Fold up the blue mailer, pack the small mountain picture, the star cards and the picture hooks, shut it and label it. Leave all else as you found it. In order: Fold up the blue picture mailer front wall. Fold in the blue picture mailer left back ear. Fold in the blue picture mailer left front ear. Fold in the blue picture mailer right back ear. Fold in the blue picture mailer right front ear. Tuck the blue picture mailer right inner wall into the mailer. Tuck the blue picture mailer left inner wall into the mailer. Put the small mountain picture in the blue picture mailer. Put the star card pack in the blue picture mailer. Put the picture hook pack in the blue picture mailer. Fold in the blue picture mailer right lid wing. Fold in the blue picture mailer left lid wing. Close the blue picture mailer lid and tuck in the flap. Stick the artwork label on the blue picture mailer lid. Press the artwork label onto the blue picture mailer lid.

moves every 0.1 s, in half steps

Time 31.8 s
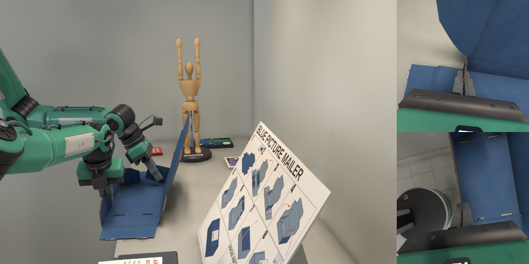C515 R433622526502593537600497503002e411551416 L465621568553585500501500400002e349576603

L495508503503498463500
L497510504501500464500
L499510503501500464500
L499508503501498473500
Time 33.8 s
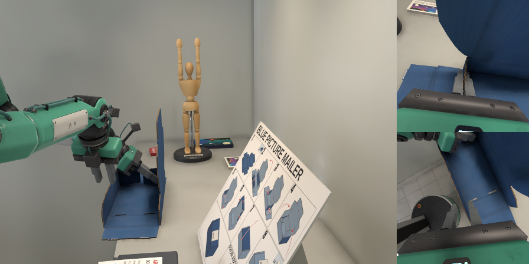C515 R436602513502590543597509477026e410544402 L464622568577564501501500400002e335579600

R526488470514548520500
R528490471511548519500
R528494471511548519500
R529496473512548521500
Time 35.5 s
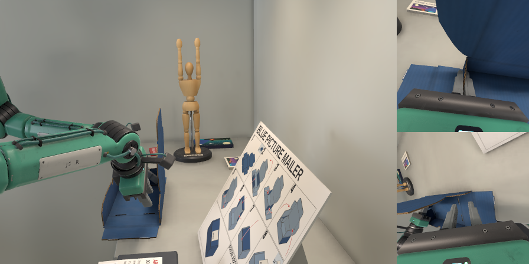C515 R464608496516581557501557418026e396553394 L464622568577564501501500400002e335579600

hold
R501500502
R502500504
hold
R501500502
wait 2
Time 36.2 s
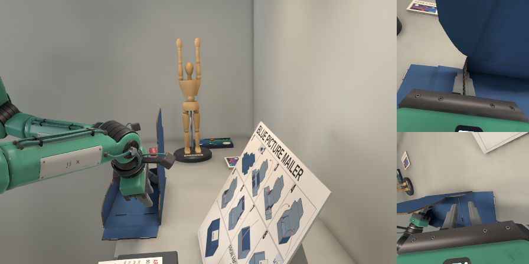C515 R464608496516581557501557418026e396553394 L464622568577564501501500400002e335579600

R528516507504498500474
R555532514506498499500
R555542523507498501500
R537542527506498499500
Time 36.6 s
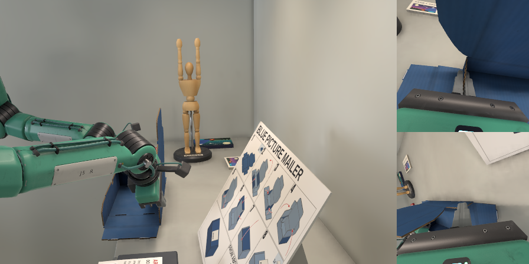C515 R471612498516579559502560420000e399555401 L464622568577564501501500400002e335579600

R509538524503502496500
R484530518499506494500e489514505
R463518511498510487500
R453506509499514480500
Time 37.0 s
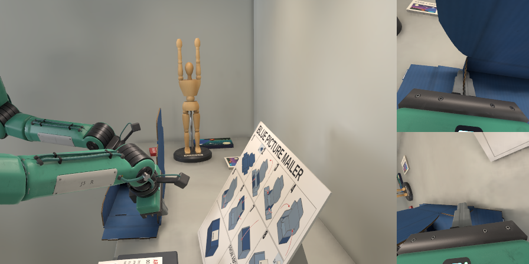C515 R472620503519577560503561421000e397558403 L464622568577564501501500400002e335579600

R446500517498516477500
R450500526492516477500
R457500536486512485500
R466500545480506492500
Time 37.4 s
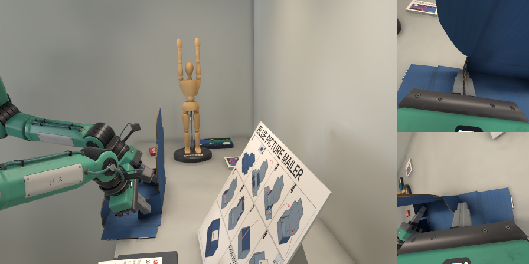C515 R460620508539576553503556417000e385566404 L464622568577564501501500400002e335579601

R480500551479502497500
R494500556478500500500
R506500555478500500500
R516500552478500500500
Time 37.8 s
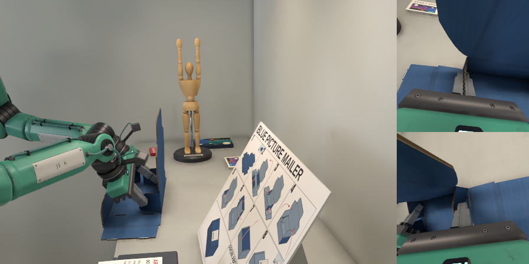C515 R458620519541582539503542409000e388570417 L464622568577564501501500400002e335579600

R524498542479500499500
R526498532484500499500
R517500516491500500500
R502494504496500502500
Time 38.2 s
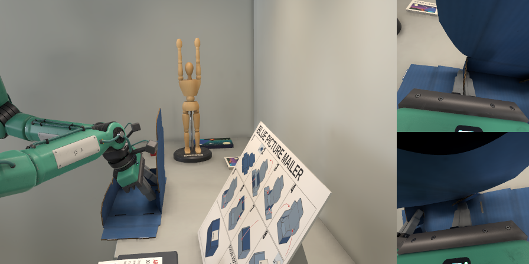C515 R462620526542586530503531405000e394569429 L464622568577564501501500400002e335579600

R480462492498498505500e510490484
R461430483496496511500e512484470
R437434466495496518500e504488456
R421456447496494524500e490492443
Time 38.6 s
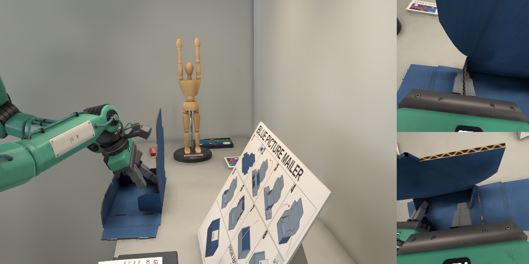C515 R454609522535590528503529404000e395566423 L464622568577564501501500400002e335579600

R414478435496492529500e480494434
R412492431496492529500e475494432
R413512433497492530500
R422532442497492530500
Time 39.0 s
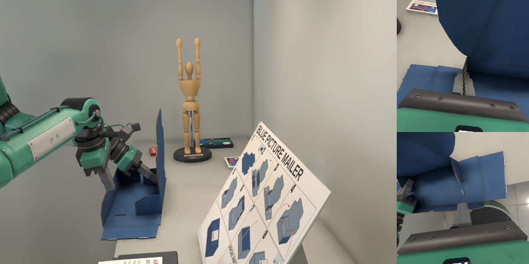C515 R436607508514595527503527404000e390565409 L464622568577564501501500400002e335579600

R446560466497492526500
R477576489498494519500
R513554498499496512500
R541522498
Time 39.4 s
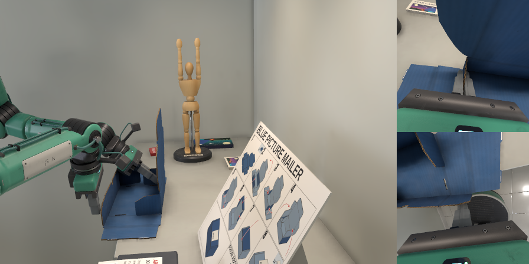C515 R430619503500597526503526403000e387567408 L464622568577564501501500400002e335579600

R555504505
R556500515
R549500528 L500522500
R539498541
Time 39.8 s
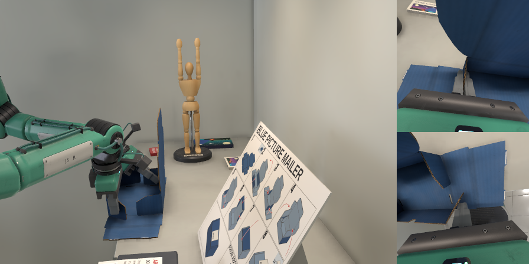C515 R442620506499597526504526403000e393565414 L464622568577564501501500400002e335579600

R526498550
R511500557
R496500557
R483498552
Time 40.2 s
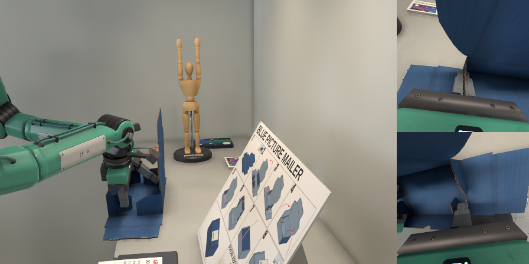C515 R445620518499597525504525403000e396566425 L464622568577564501501500400002e335579600

R474500543e500506524
R471500532
R482500518
R494494505501502497500
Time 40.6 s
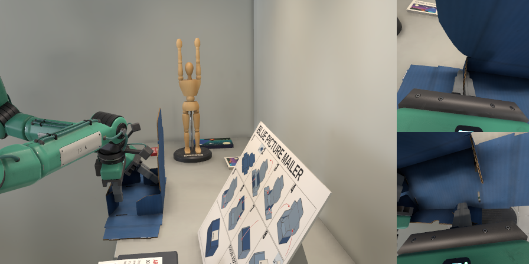C515 R440620524499597525504525403000e396567429 L464622568577564501501500400002e335579600

R501466497498504486500
R502438490492506475500
R493436477492506469500
R480456463491506467500
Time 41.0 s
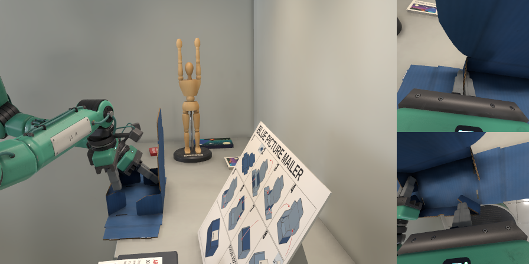C515 R439610522516596522504521402000e396566425 L464622568577564501501500400002e335579600

R470478446489506468500
R463492436489506468500
R458500431491504467500e458500431
R458504429493504466500e455498428
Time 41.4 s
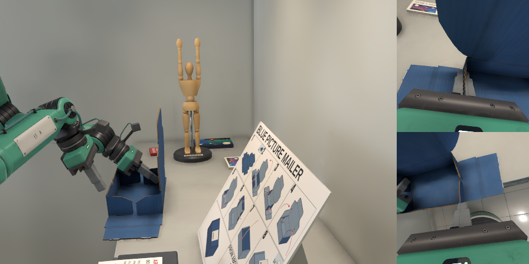C515 R432607509540591514504513401000e388567412 L464622568577564501501500400002e335579600

R463514431500506467500e445498426
R469526435507508468500e435496424
R480540443515506471500e434492427
R489552454522504476500e435490433
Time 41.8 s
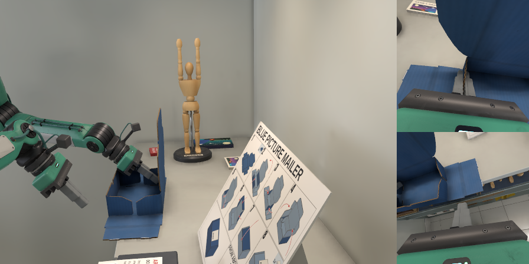C515 R425612495561578515503517401000e376566396 L464622568577564501501500400002e335579600

R497560461526504481500e440490444
R500558467527504483500e446490457
R499536480517502490500e466494474
R501512493507500497500
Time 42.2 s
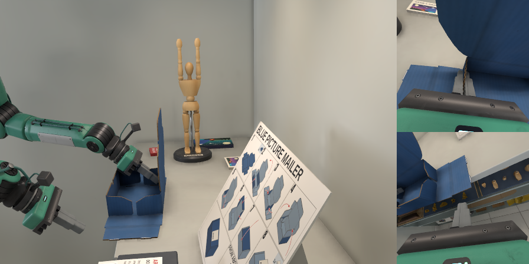C515 R425623488570567526503533406000e365564387 L464622568577564501501500400002e335579600

hold
R501500502
R504504503498500501536
R521528503
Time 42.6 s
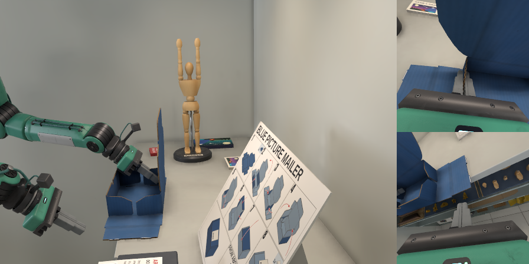C515 R425623488570566526503534406000e365564387 L464622568577564501501500400002e335579600

R539552503500498500500
R541556503
R537548503
R541538503e524506522
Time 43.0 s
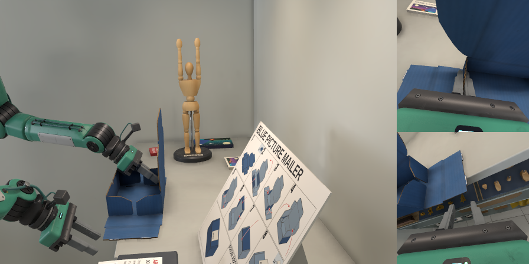C515 R433635489570566527504534406036e367567391 L464622568577564501501500400002e335579600

R549526501
R538502502
R519476502
R505448502
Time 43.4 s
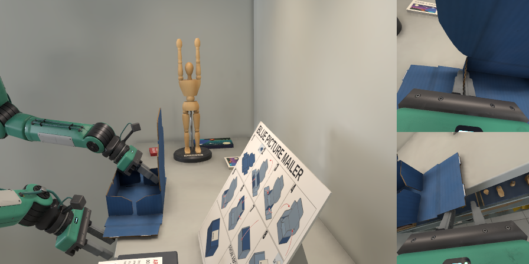C515 R441636489570566527504534406036e372566393 L464622568577564501501500400002e335579600

R504430503e517480481
R502426510e522482485
R501428517e520488495
R498432528e519496507
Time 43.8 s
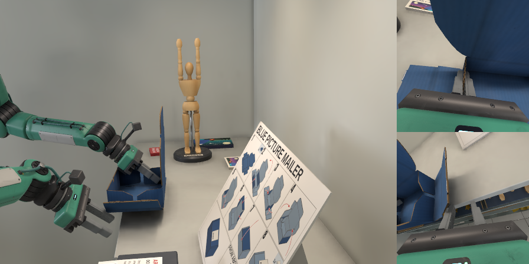C515 R441621491570567527504534406036e375563390 L464622568576565499501497400003e335578601

R499436536e519502517
R499450545e520508528
R499460549e520512537
R499470549e517516541
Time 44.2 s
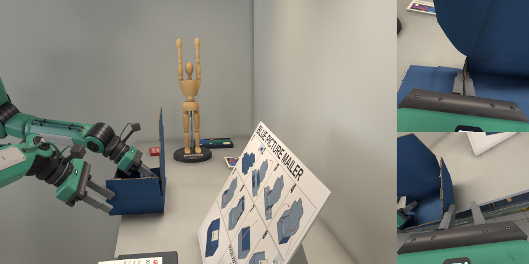C515 R441610500570567527504534406036e379564396 L464622568577564500501499400003e335579600

R498478547e514516540
R499488529
R500496504
R502510462
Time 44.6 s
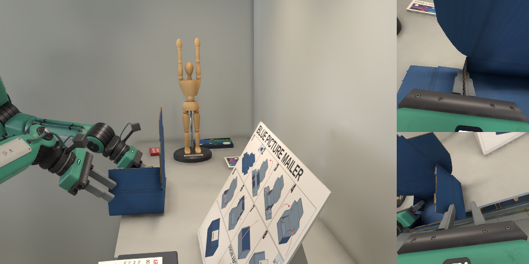C515 R441607506570567527504534406036e381566401 L464622568577564501501499400002e335579600

R501520428
R503524408e475464423
R504524405e476456423
R505518413e479458432
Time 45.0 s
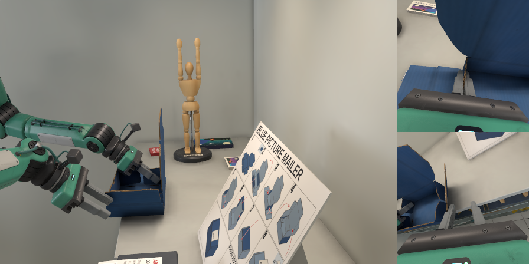C515 R441612488570566527504534406036e376559386 L464622568577564501501500400002e335579600

R510512427503502501500e481464445
R524510453516514506500e485482469
R543510479532524511500
R564510500542530513500
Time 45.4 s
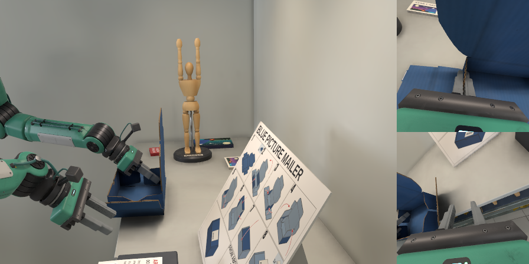C515 R447615477569566529494545411036e373555379 L464622568577564501501500400002e335579600

R573506510542530513500
R561506517537528513500
R543504521530524512500e508520531
R521502517519514507500e508512521
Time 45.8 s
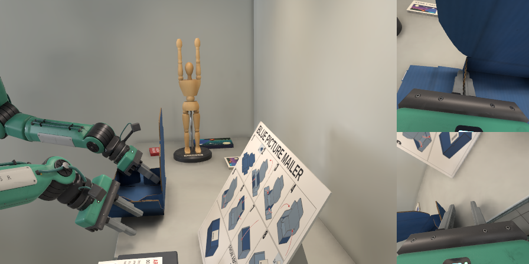C515 R460616480569565532471566430036e374560385 L464622568577564501501500400002e335579600

R508500507
hold
hold
R501496521
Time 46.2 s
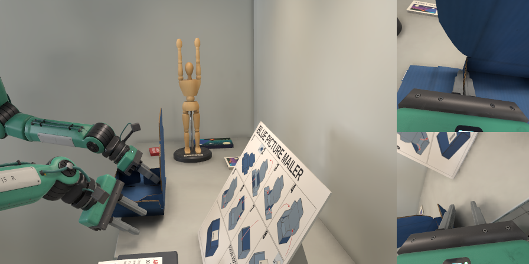C515 R461616481570564533469568433036e375560386 L464622568577564501501500400002e335579600

R504490545498498501500
R502468570
R500450584500498500500e532516549
R495464587506498499500e523520553
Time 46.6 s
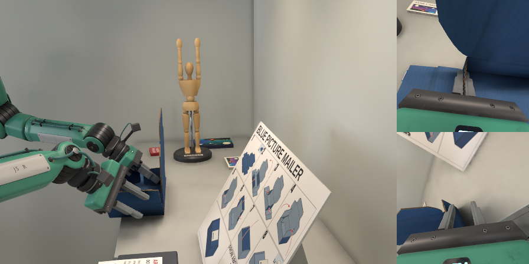C515 R461610494569564533470567432036e379564394 L464622568577564501501500400002e335579600

R495494582510500502500e511526557
R496514571507500501500e505528557
R499512563e508522554
R497510550494496501500
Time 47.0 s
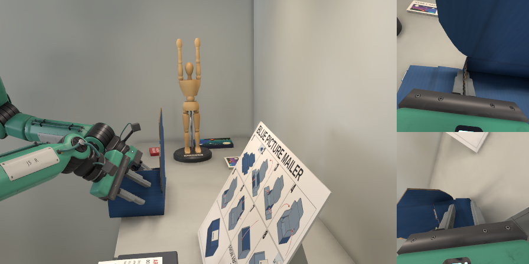C515 R461610509569562537470571436036e381569406 L464622568577564501501500400002e335579600

R497508539485492501500
R498510528471486499500
R501516520456480496500
R503518516444472498500e565474533
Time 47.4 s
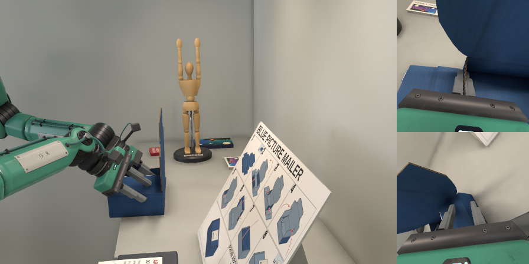C515 R460612515567568530478557421036e388568413 L464622568577564501501500400002e335579600

R505518515435466502500e576464539
R508526512429462505500e576462552
R509536509430464507500e566466559
R508548503450478511500e543480557
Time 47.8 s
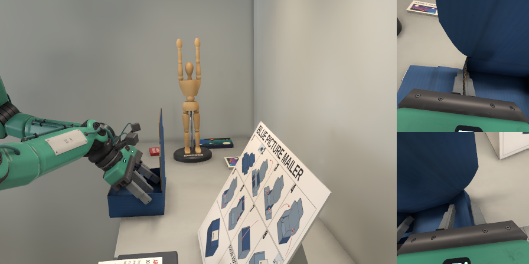C515 R462617518561579510502512401036e403561424 L464622568577564501501500400002e335579600

R506554499470492512500
R506540495484500508500
R508518489491500504500
R506506475496500502500
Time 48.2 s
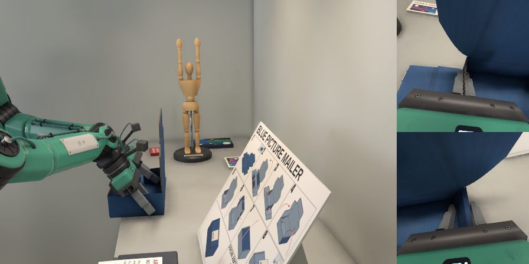C515 R463624517556583500506496400036e405560430 L464622568577564501501500400002e335579600

R504502463
R504502456
R504502454496502497500
R506500466497502488500
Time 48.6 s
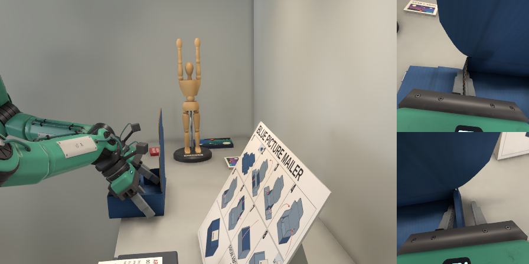C515 R463624512556583501506497400038e404560424 L464622567577563500500500400002e335579600

R506500480496502478500e494502487
R505504487494500474500
R505508487493500477500
R503520488494502483500
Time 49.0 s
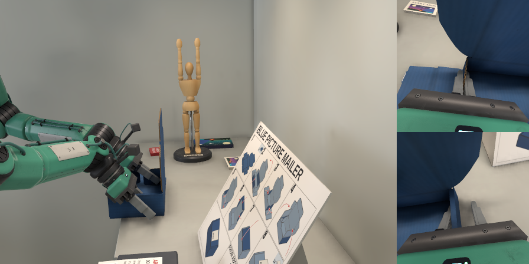C515 R464624511567574501507495400038e403560423 L464622567577563500500500400002e335579600

R501530488
R500532491
R499532494
R499532494
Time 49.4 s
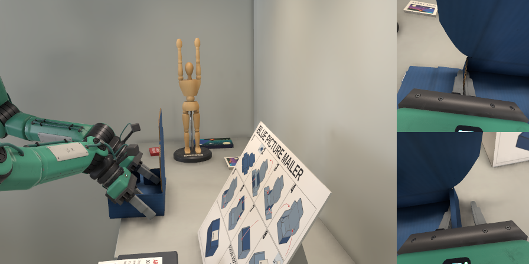C515 R464624511567574501506495400036e403561424 L464622567577563500500500400002e335579600

hold
hold
L499522507499496498534
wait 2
R501530493494502487500
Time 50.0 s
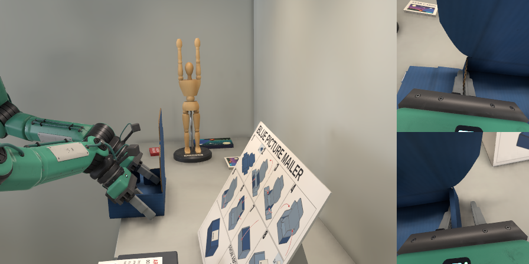C515 R464624511567574501506496400036e403561424 L464622567577563499500500400002e335579601

hold
L498518501501496497500
hold
L497516499
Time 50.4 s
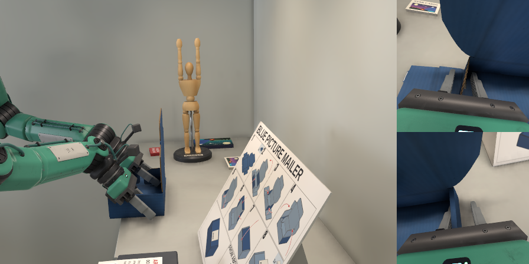C515 R464624511567574501507496400036e403561424 L464623568577564501501501400036e336579600

R503522496498502487500 L489504501499498498500
R504506500506502488500 L478480500498496501500
R504496505507504488500 L469456499498496501500e475496516
R504490514 L464440499499496503500
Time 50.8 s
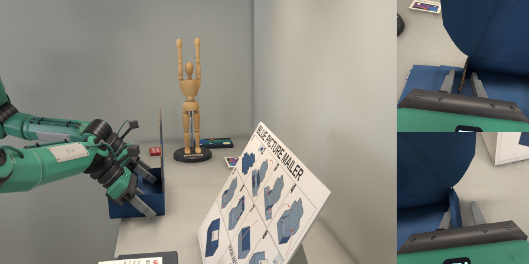C515 R464624512567575504507499400036e402561422 L461621568575566502502500400036e333579602

R501492520 L461438503498496505500
R498496519 L455442508496496506500
R498500510 L443448520491498504500
R498500505 L425460533484500503500
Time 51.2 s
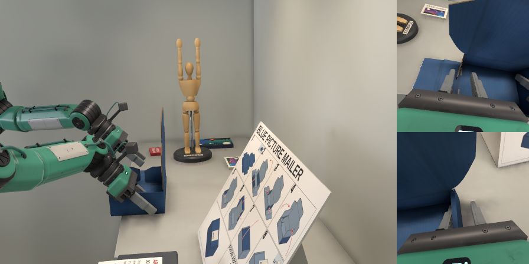C515 R465623515570572503505500400036e402562426 L451607570572569501505497400036e326576608

L414478548479500501500
L411496555474500501500
L420520556476500500500
L437548554478500500500
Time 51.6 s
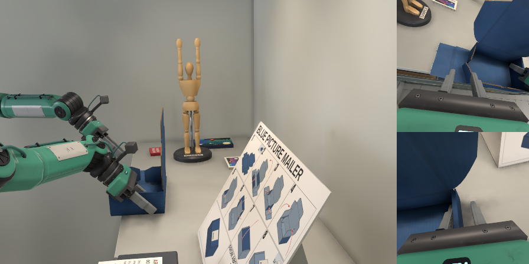C515 R465623515570571503505499400036e402562426 L434604580572569491505481402036e307565622

L450572553479500499500
L460584550481500498500
L471568536487500500500
L486534518
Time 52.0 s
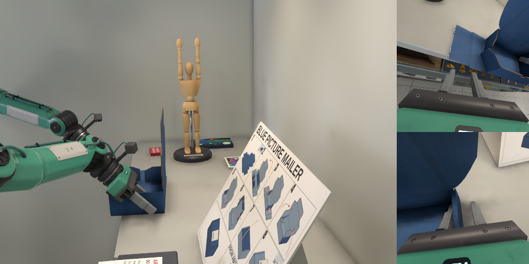C515 R465623515570571503505499400036e402562426 L424621591572566480505466406036e300557630

hold
L499498498
hold
hold
hold
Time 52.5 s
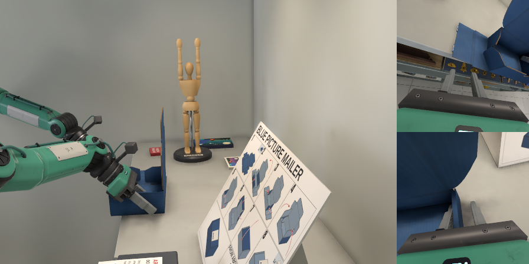C515 R465623515570571503505499400036e402562426 L424622592572566480505466406036e300556631

L500500496
hold
hold
hold
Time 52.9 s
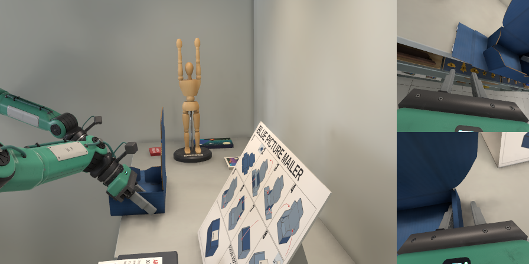C515 R465623515570571503505499400036e402562426 L424622592572567480505466406036e300557630

R499502507501500497464e506496508 L501496488501504515464
R499502516 L502494477499506531500
R498504514500500500500 L502492472500508538500
L501492473501510539500
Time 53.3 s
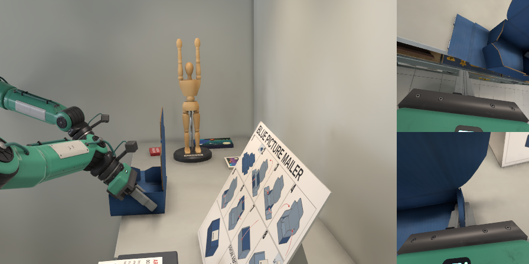C515 R464623518570571503505499400009e403562428 L424621588558578477507467406000e309555635

L498488472501510539500
L498488472501510539500
R500504500502496499500 L498490472501510539500
R503504501502492499500 L498488472501508539500
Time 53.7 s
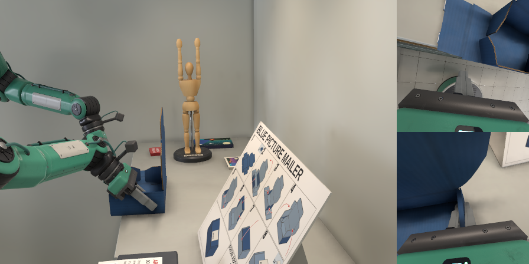C515 R465623518570571504506500400009e403562428 L424620583532591475510470405000e324556637

R504504503500490500500 L500488471501508539500
R503506501500492500500 L504490476502508537500
R502510499500494500500 L519496484501506526500
R501514497 L533502495501504515500
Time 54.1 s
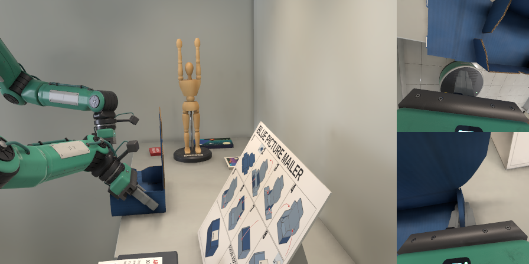C515 R465623519570571508512499401009e403561427 L426618578507596474512474404000e339558634

L548504499
L558502497
L557500484500500500500
L551498467
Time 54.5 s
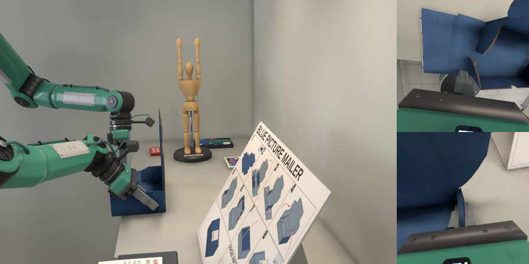C515 R465623519570571508512499401009e403561427 L437619577503597474512474404000e350560628

L538498453
L523498445
L506498442
L492498442
